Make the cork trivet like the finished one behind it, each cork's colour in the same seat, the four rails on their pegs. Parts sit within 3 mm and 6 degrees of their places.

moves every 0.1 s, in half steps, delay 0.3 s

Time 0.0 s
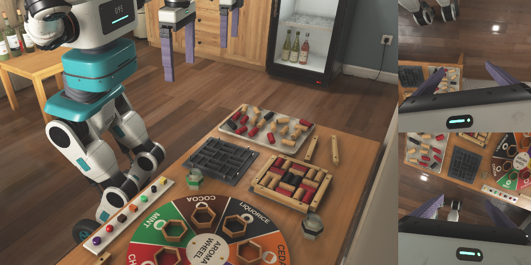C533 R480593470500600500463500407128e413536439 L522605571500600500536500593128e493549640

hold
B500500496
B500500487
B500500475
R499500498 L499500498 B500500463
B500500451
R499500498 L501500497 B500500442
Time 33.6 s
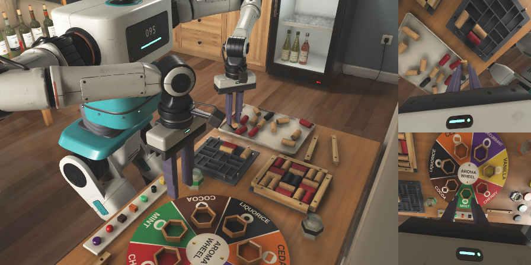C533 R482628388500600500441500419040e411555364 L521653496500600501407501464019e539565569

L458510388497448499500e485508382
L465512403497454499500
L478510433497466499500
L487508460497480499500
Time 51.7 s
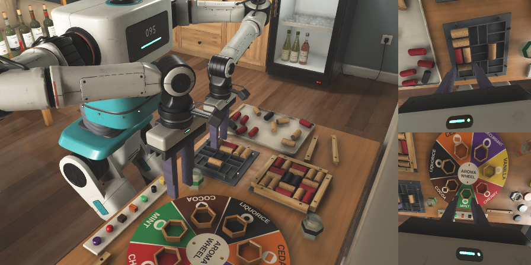C533 R482627388500600500441500419040e411555364 L509659479500600500448500414052e542571543

L539486561
L550492577500496500500
L557498587
L558502591502496499500e470496608
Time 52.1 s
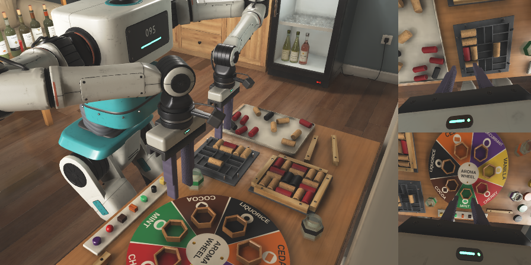C533 R482628388500600500441500419040e411555364 L513654486500600500449500414052e542567550

L556504590502496499500
L551508579503496501500
L545512569503496501500
L531512549
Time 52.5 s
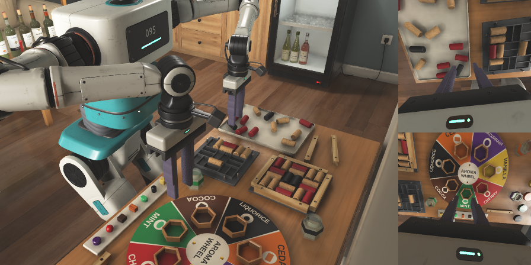C533 R482628388500600500441500419040e411555364 L526653505500600500452500412052e538566574

L519510528500498500500
L509506513
hold
hold
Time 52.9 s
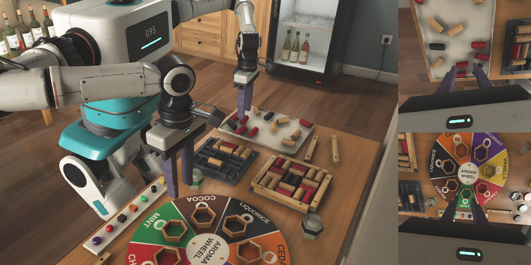C533 R482627388500600500441500419040e411555364 L534655518499600500453500411052e530568590

hold
hold
L502512499
L502524499
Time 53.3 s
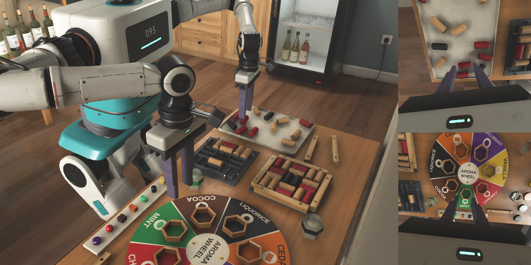C533 R482627388500600500441500419040e411555364 L535656519499600500454500411052e529569591

L500524500499498498500
L500518500
L498510501500500500500
L500504500
hold
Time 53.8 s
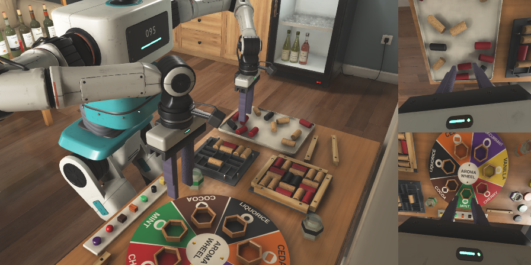C533 R482628388500600500441500419040e411555364 L535660519500600500454500411052e529570591

L500500500500500500485
hold
hold
hold
hold
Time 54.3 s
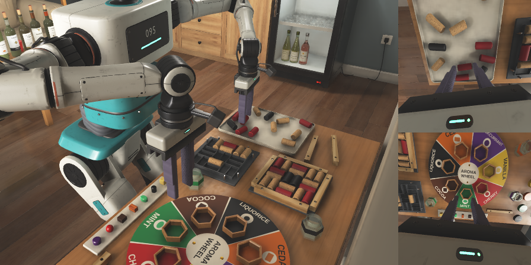C533 R482627388500600500441500419040e411555364 L535661519500600500454500411052e529571591

hold
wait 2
L500482500
L499464498e497484502
L492462491e502480496
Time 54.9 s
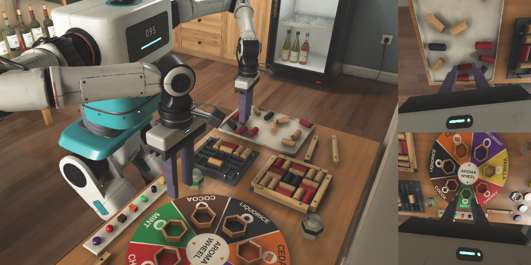C533 R482627388500600500441500419040e411555364 L535661519500600500454500411044e529571591

L482470481
L467478462500502500500
L453484442500504500500
L439490428500504500500
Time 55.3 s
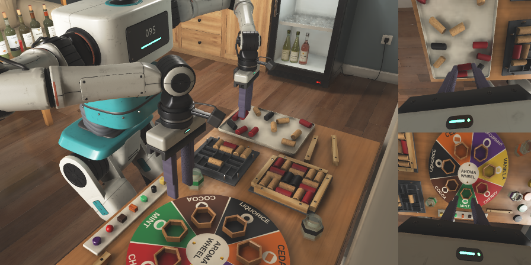C533 R482627388500600500441500419040e411555364 L533654517500600500454500411044e530567590

L431498421500504500500e541490400
L429502418500506500500e537492390
L432504418498506501500e525498388
L438510426498504501500
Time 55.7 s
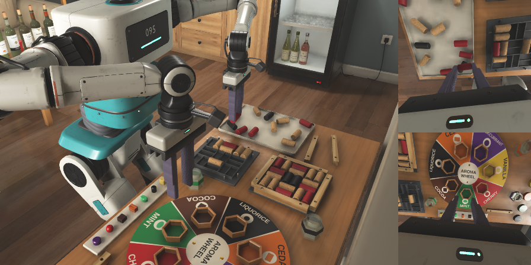C533 R482628388500600500441500419040e411555364 L522651504501600500452501412044e536566579

L446512438498504501500
L462510455
L478508471
L489506488
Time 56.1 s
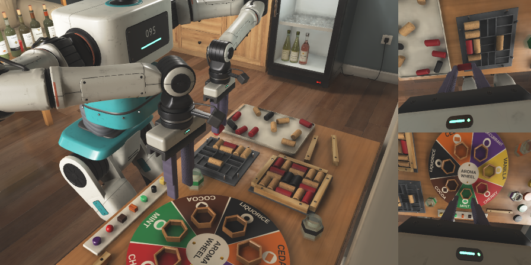C533 R482628388500600500441500419040e411555364 L508653487501600501449501414044e542566553

hold
L500500500
hold
hold
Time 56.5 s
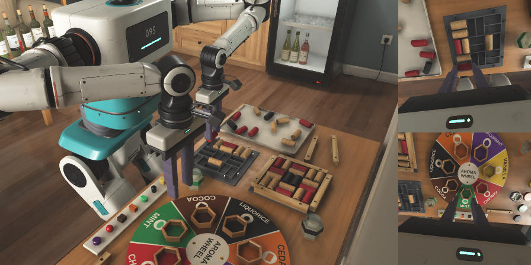C533 R482627388500600500441500419040e411555364 L503655482500600500448500414044e542568544

hold
L500510500
L500520500
L500524500
L499522503
L500524500
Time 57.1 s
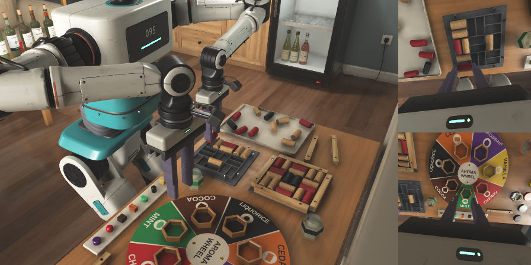C533 R482627388500600500441500419040e411555364 L503656482500600500448500414044e542568543

L500524500
L500524500
L501526502
L501522502
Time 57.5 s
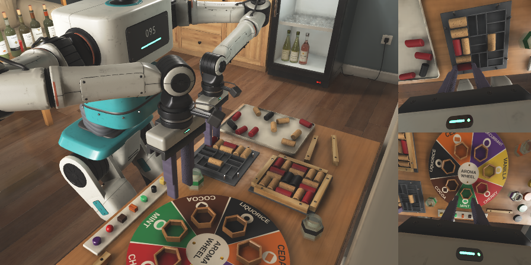C533 R482627388500600500441500419040e411555364 L503660482501600500448500414044e542571543

hold
hold
L501512502
L501504502499502503510
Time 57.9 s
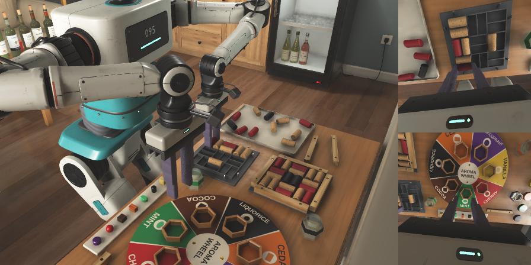C533 R482627388500600500441500419040e411555364 L503661482501600500448500415044e542572542

L501502502499502503508
L501500502
L501500502
hold
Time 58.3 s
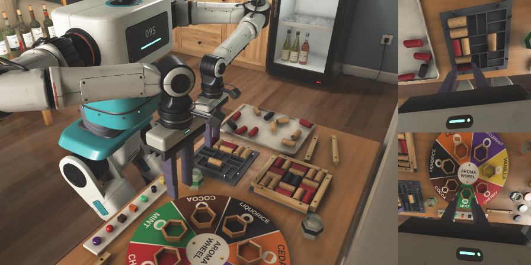C533 R482628388500600500441500419040e411556364 L503661482501600500448501415044e542572542

hold
hold
hold
hold
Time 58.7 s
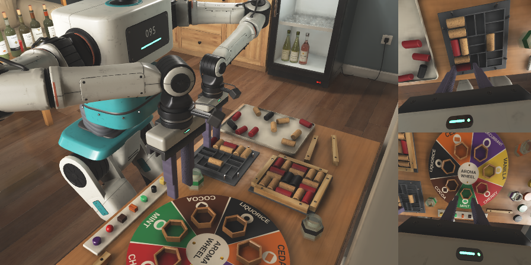C533 R482627388500600500441500419040e411555364 L503661481500600499447499415051e542572543

L505488507e498486497
L505474507502498499461
L501478502
L498492501
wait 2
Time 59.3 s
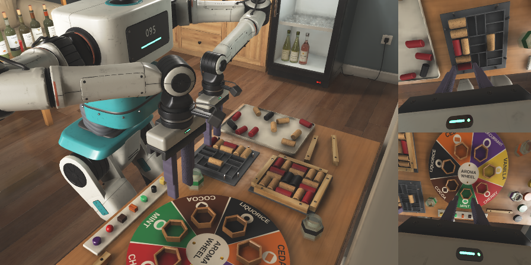C533 R483627388500600500441500419040e411555364 L504658482500600499448500415052e542570543

L500508500
L500516500
L500520500
L500520500
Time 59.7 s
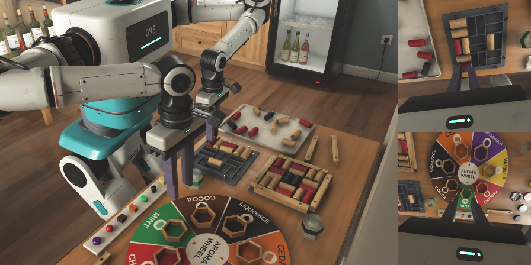C533 R482627388500600500441500419040e411555364 L503657482500600500448500415012e542569543

L500520500
L500524500
L500524500501500502500
hold
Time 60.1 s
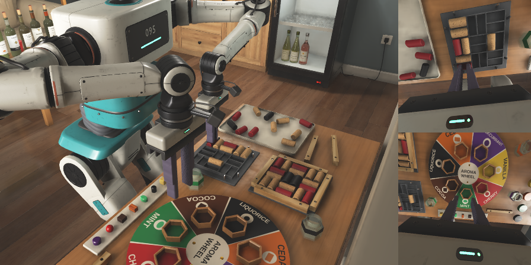C533 R482627388500600500441500419040e411555364 L503660482500600500448500415012e542571543

hold
L500500500
L500478500501500502540
L508468504500502500500
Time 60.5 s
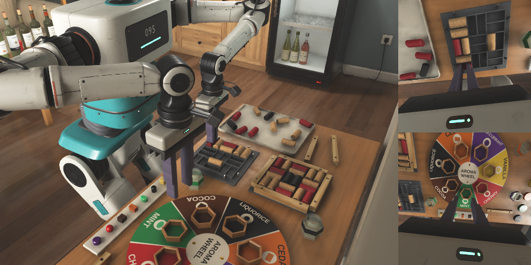C533 R482627388500600500441500419040e411555364 L503660482500600500448500415012e542571543

L519470514499506498500
L538482527500512500500
L555488538500518500500
L569496548500522500500e492488581
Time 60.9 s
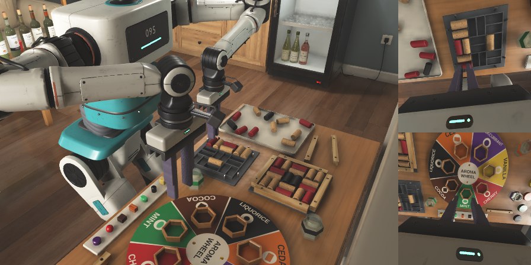C533 R482627388500600500441500419040e411555364 L505655483500600500447500415012e542569544

L576502555500522500500e486492582
L573508550500522500500
L561512543500520500500
L543512531502514499500
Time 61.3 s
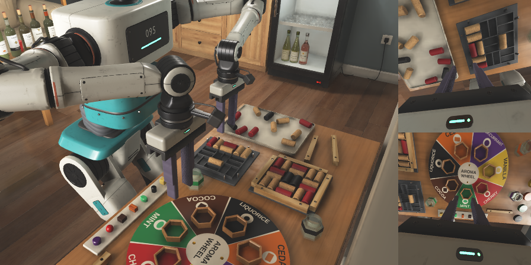C533 R482628388500600500441500419040e411555364 L518653492500600500435500424052e541566558

L525508519502508499500
L513504508
L504502502
hold
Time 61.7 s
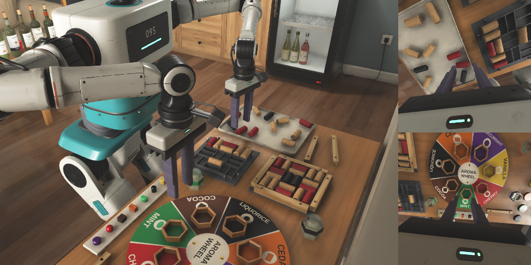C533 R482627388500600500441500419040e411556364 L529655501500600500426500432052e538567572

hold
L500514500500502500500
L499528498
L499530498
L500522500
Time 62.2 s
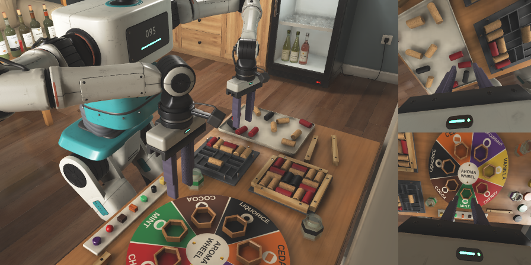C533 R482627388500600500441500419040e411556364 L530656501500600500426500433052e538567573

hold
L500502500
hold
L500500500500500500484
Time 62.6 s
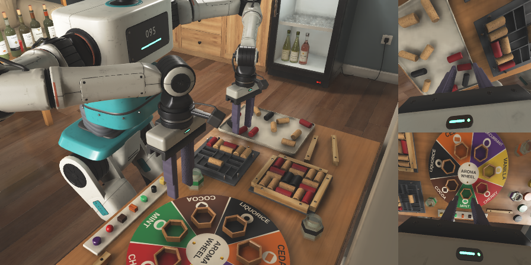C533 R482627388500600500441500419040e411556364 L530662501500600500425500434052e539570572

hold
hold
hold
hold
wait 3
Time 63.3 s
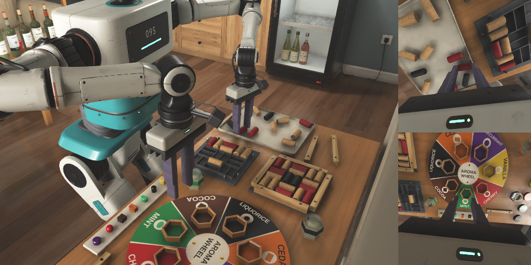C533 R482627388500600500441500419040e411556364 L530662501500600500425500433044e539570572

L500482500
L499464498500502500500
L494462487500510500500e502474489
L484470472500520500500e507478468
L471478447500538500500
L457486423500556500500
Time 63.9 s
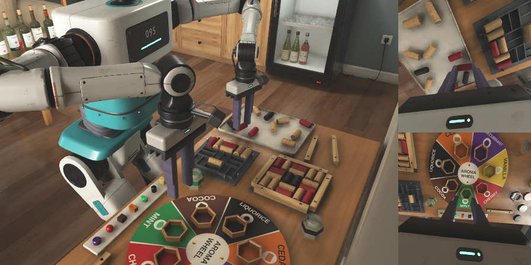C533 R482627388500600500441500419040e411556364 L530657501500600500424500435044e538568573

L447492401500570500500
L440498391500578500500
L437502386500582500500e496500370
L438504388498582501500
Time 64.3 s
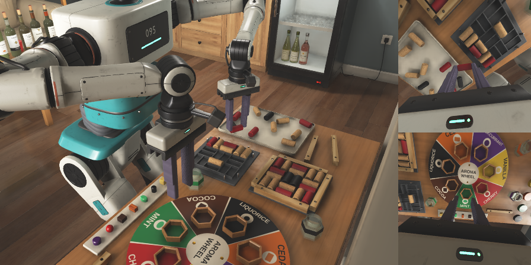C533 R482627388500600500441500419040e411555364 L523652487500600500407501464044e541565560

L443508399498574501500
L450512413498562501500
L467512438498544501500
L481508462497526499500
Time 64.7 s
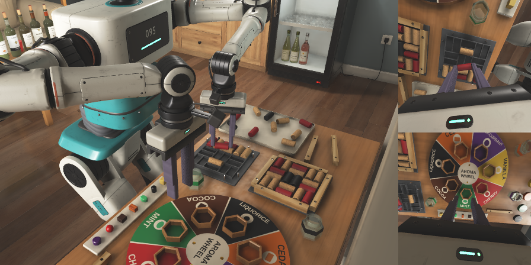C533 R482628388500600500441500419040e411556364 L509653462500600501403500525044e540566531

L492504484497512499500
L498502497498504501500
hold
hold
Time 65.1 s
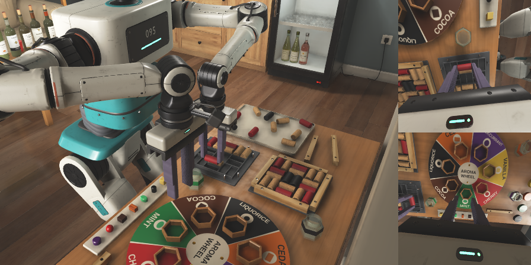C533 R482627388500600500441500419040e411556364 L502655451500600501415500552044e535569515

L503510501
L503522501
L501526502
L500522500
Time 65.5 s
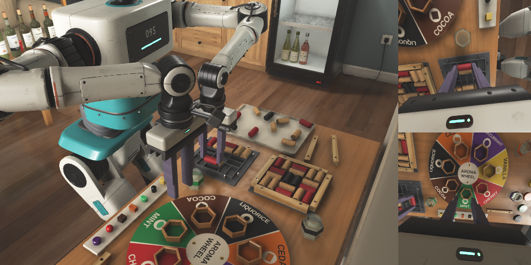C533 R482627388500600500441500419040e411556364 L502655450500600500415500553044e535569515

L499522498
L500524500
L500528500
L501530502
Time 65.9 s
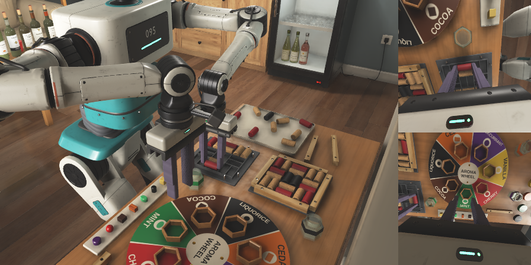C533 R482627388500600500441500419040e411556364 L502660450500600500415500552044e535572515

L501526502
hold
hold
L501514502
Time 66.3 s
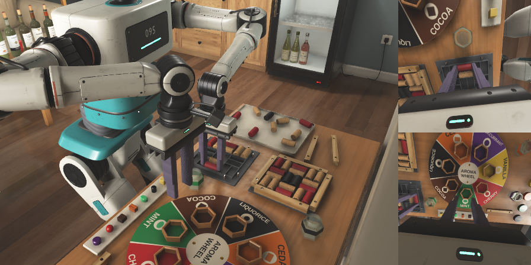C533 R482627388500600500441500419040e411556364 L502662450500600500415500553044e535573515

L501506502500498500510
L501502502500498500508
hold
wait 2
L501500502
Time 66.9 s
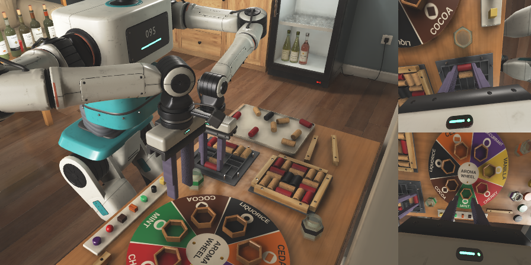C533 R482628388500600500441500419040e411556364 L502662450500600500415500552044e535573515

hold
hold
hold
L500482500
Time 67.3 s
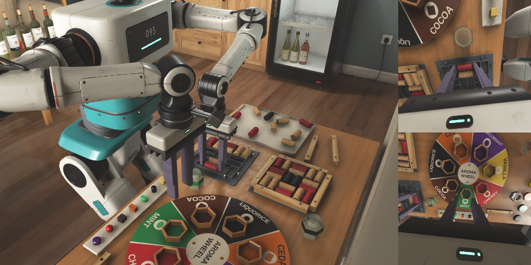C533 R482627388500600500441500419040e411556364 L502662451500600500415500552052e535573515

L501468502
L512466507
L528472512
L556480525
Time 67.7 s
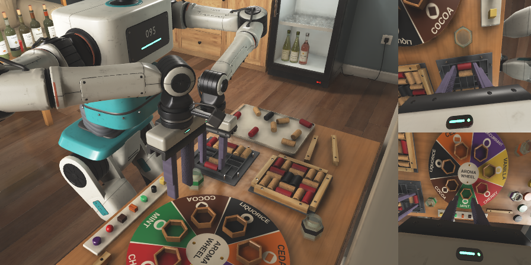C533 R482627388500600500441500419040e411556364 L502659451500600500414500552052e535572515

L579486538
L600492548500498500500
L612498554e517490575
L618500555502498499500
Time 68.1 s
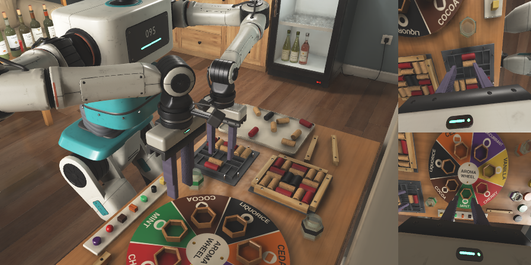C533 R482627388500600500441500419040e411556364 L511654455500600500414500552052e538569521

L618500555502498499500
L618502555
L616504556500498500500
L605508552
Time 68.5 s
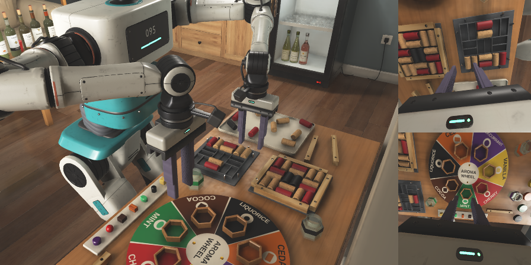C533 R482627388500600500441500419040e411555364 L536653467500600500414500551052e542567538

L590512543
L562512528501498497500
L538508517
L517504508
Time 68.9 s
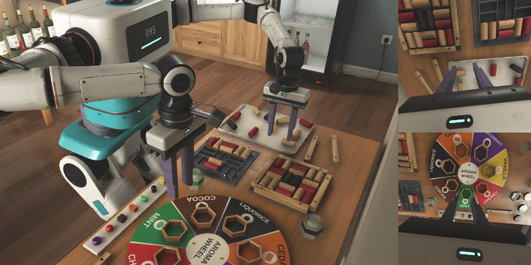C533 R482627388500600500441500419040e411555364 L560654478499600500413499550052e542569549

hold
hold
hold
L500500500
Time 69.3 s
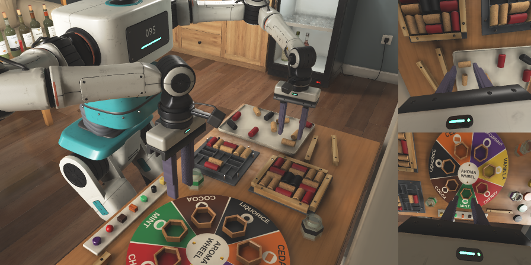C533 R482627388500600500441500419040e411555364 L568656482500600500413500549052e542571551

hold
L500508500
L500522500
L500528500
L500526500
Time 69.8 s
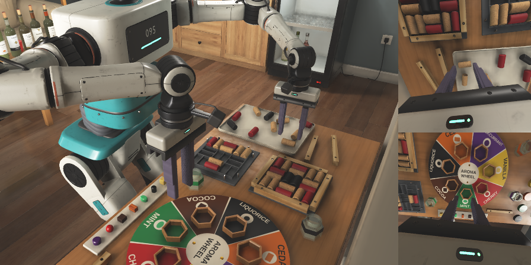C533 R482627388500600500441500419040e411555364 L568656482501600500413501549052e542571551

L500516500
L500508500
hold
hold
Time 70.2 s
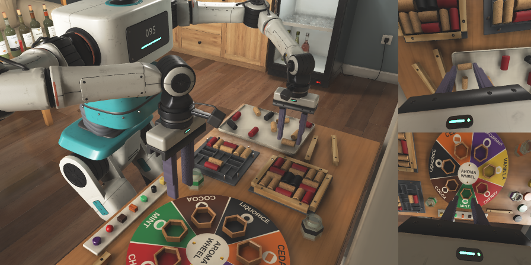C533 R482627388500600500441500419040e411555364 L568661482500600500413500549052e542573550

L500500500501500502485
hold
hold
hold
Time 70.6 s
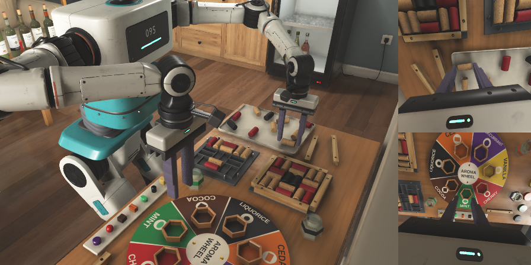C533 R482627388500600500441500419040e411555364 L568662482500600500413500549052e542574550

hold
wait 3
L500480500
L497464499
L489462495
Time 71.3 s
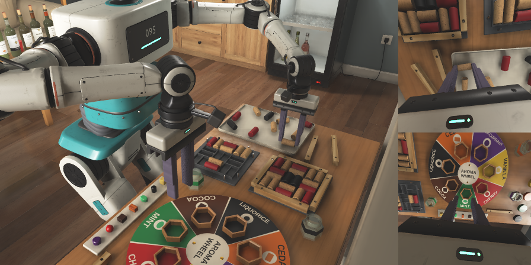C533 R482627388500600500441500419040e411555364 L568662482500600500413499549044e542574549

L476470490
L453478477500502500500
L431484467e500484486
L414490459500502500500e499482474
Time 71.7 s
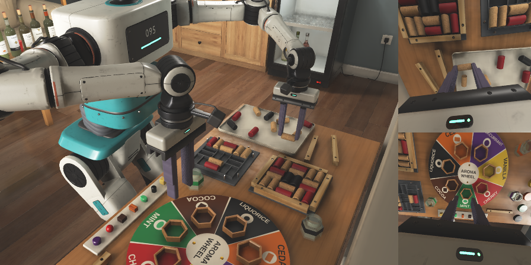C533 R482627388500600500441500419040e411555364 L566655481500600500413500549044e542571550

L402498453
L399502451501502502500
L400502449
L409510455498502501500
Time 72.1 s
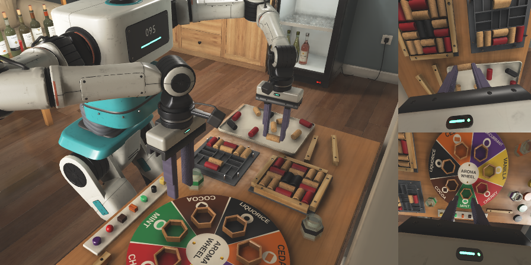C533 R482628388500600500441500419040e411555364 L550652473500600500413500550044e542567547

L422514464498504501500
L446512474
L467508484
L486504493
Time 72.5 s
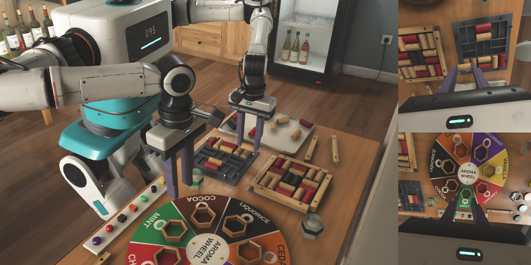C533 R482627388500600500441500419040e411555364 L529654463500600500414500551044e541567536

L496502498
hold
hold
L500510500
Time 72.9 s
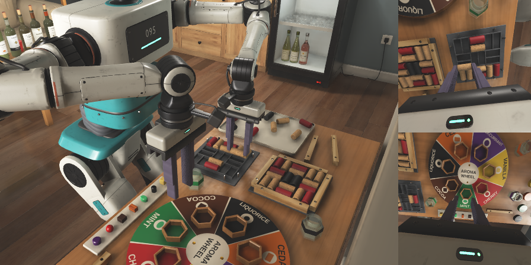C533 R482627388500600500441500419040e411555364 L523655460500600500415500552044e540569530

L500522500
L500524500
L500522500
L500524500
L500524500
